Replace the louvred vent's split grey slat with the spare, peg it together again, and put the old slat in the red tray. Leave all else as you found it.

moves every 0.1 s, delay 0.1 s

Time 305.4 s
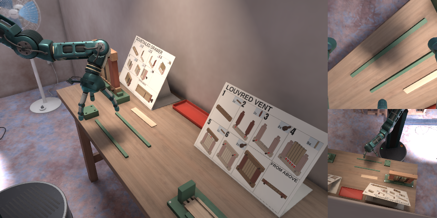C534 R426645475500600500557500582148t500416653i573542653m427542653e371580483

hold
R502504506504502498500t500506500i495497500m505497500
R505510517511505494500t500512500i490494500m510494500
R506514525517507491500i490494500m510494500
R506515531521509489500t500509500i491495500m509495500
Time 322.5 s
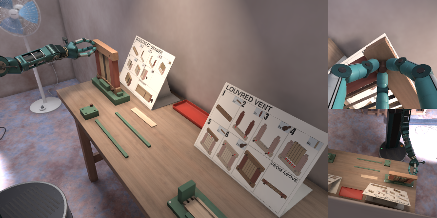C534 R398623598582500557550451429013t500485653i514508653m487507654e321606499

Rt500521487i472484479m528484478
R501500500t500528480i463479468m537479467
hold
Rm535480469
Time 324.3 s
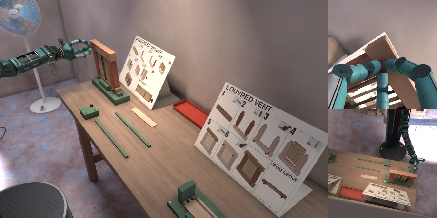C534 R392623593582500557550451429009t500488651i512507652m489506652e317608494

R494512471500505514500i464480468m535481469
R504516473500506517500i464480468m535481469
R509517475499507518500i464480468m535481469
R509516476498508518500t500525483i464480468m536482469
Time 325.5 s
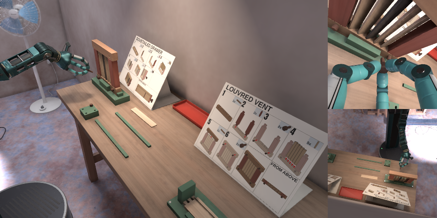C534 R394641561573561530549484414009t500488651i512507652m489506652e312610484

R504511477497509517500i463480468m536482469
R504511477497509517500i463481468m536482469
R503511477498509518500i463481468m536482469
R502511476498509518500i463481468m536483469
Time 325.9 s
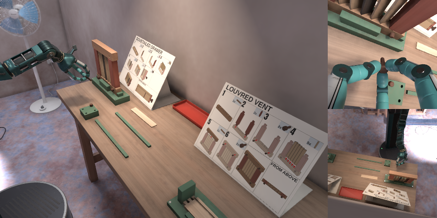C534 R395647550558579519541492409009t500488651i512507652m489506652e315610485

R502510476497509517500i463481468m536483469
R502510476497509517500i463481468m536483469
R502509476497509517500i463481468m536483469
R501509476497509517500i463481468m536483469
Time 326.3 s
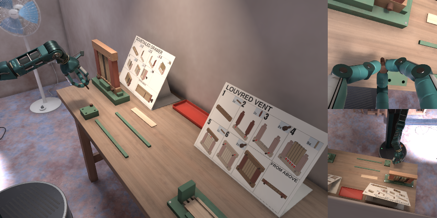C534 R395651540538592511530499404009t500488651i512507652m489506652e320609486

R501509476497509517500i463481468m536483469
R500509476497509517500i463481468m536483469
R500509476497509516500i463481468m536483469
R500513477497508515500i463481468m536483469
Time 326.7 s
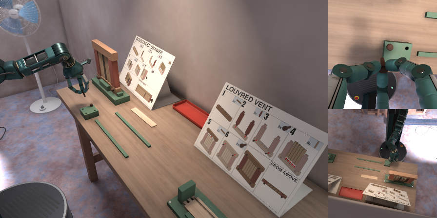C534 R394655530516599503517501401009t500488651i512507652m489506652e327607486

R499516480498507513500i463481468m536483469
R499518488499504508500i463481467m537483469
R500518496499502503500i463481467m537483469
R500512500i463481467m537483469
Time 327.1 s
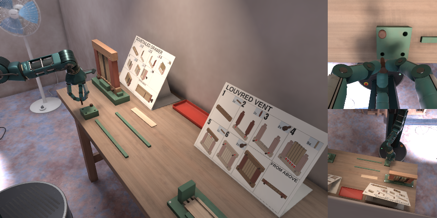C534 R394662523500600501509501400009t500488651i512507652m489506652e332606485

Ri463481467m537484469
Ri463481467m537484469
Ri463481467m537484469
Ri463481467m537484469
R499502500i463481467m537484469
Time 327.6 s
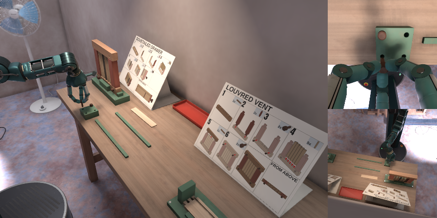C534 R394664523500600500508500400009t500488651i512507652m489506652e332606486

R499504499i462481467m537484469
R499506499i462481467m537484469
R500506500i463481467m537484469
R500505500t501524484i463481467m537484469
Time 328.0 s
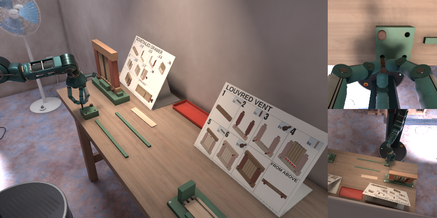C534 R393666523500600500508500400009t500488651i512507652m489506652e332606486

R500505500i462481467m537484469
R500506500i462481467m537484469
R500506500i462481467m537484469
R500505500i462481467m537484469
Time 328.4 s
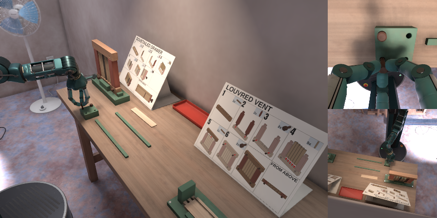C534 R394669523500600500508500400009t500488651i512507652m489506652e332606486

R500505500i462481467m537484469
R500505500t501524484i462481467m537484469
R500505500t501524484i462481467m537484469
R500506500t501524484i462481467m537484469
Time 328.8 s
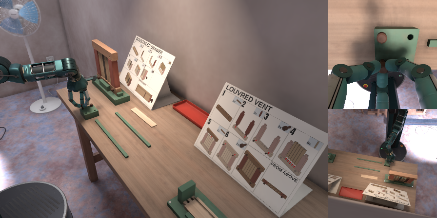C534 R394671523500600500508500400009t500488651i512507652m489506652e332606486

R500506500t501524484i462481467m537484469
R500505500t501524484i462481467m537484469
R500505500t501524484i462481467m537484469
R500504500t501524484i462481467m537484469
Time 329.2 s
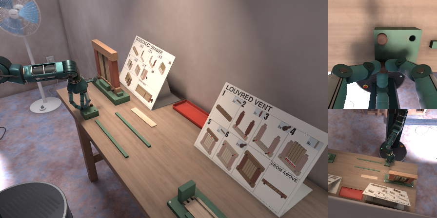C534 R393673523500600500508500400009t500488651i512507652m489506652e332606486

Rt501524484i462481466m537484469
Rt501524484i462481466m537484469
Rt501524484i462481466m537484469
Rt501523485i464482469m535483470
Rt500511494i480490488m519492489
Rt500499500i499500500m501500500
Ri501500500m499500500
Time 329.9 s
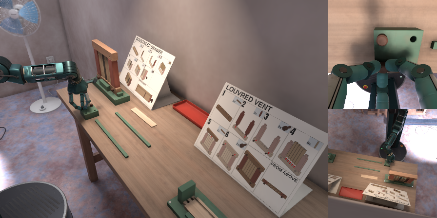C534 R393674523500600500508500400009t500488651i512507652m489506652e332606486

Rt500499500i501501500m499501500
Rt500499499i501501499m499501499
Rt500498499i502501499m498501499
Rt500493500i505503499m494504499
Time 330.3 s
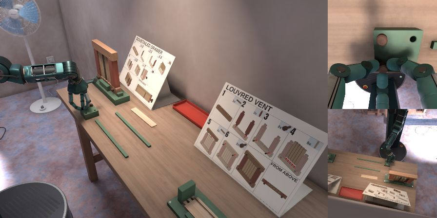C534 R393674523500600500508500400015t500485651i515509652m487508652e332606486

Rt500493501i505503500m494504500
Ri503502501
Rt500498501m498501501
R500492501
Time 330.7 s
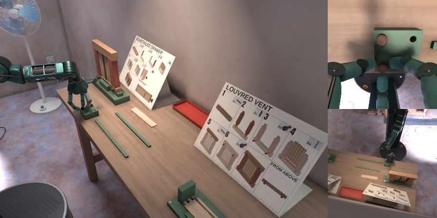C534 R393674523500600500508500400027t500478652i519511652m481511652e332606486

R500479501
R501467508
R502460517500501500500t500499500i501500500m499500500
R502458525500503500500t500493500i506503500m494503500
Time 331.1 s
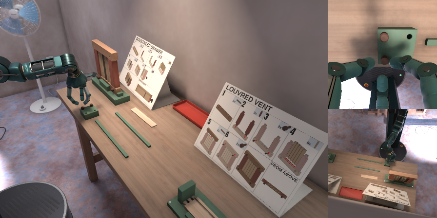C534 R394664525501600500508500400028t500478652i519511652m481511652e332606486

R502458530500503500500t500488500i510506500m490506500
R502460533500503499500t500484500i514508500m486508500
R503461534500503498500t500488500i511507500m489507500
R505463535501502498500
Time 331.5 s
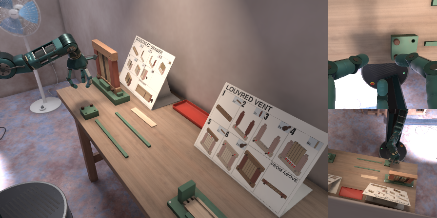C534 R395647537502600500504500400053t500464652i530517653m470517652e336604491

R509465537501502499500
R513466537500501500500
R516466537499501501500
R517465535499500501500
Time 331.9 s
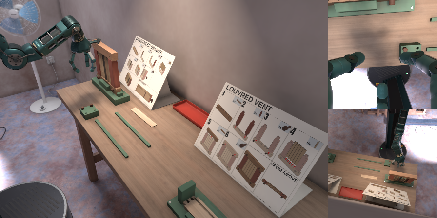C534 R399632553503600500502500400063t500460652i535520653m465520652e344598501

R515462533
R512460529501499500500
R511458527503498499500
R515462528503497500500
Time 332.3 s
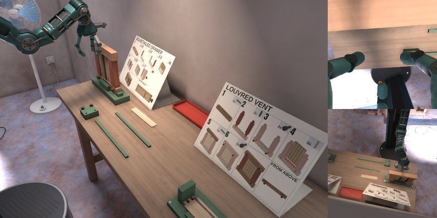C534 R405616566502600500502500400063t500460652i535520653m465520652e354586512

R523470532502497501500
R527481532500497501500
R527491529499497501500
R522500522499498501500
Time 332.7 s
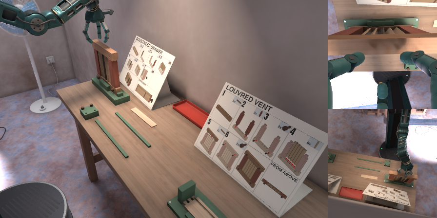C534 R414605579501600501507501400063t500460652i535520653m465520652e364570521

R513509512500499501500
R505515504
R501512501500500499500
hold
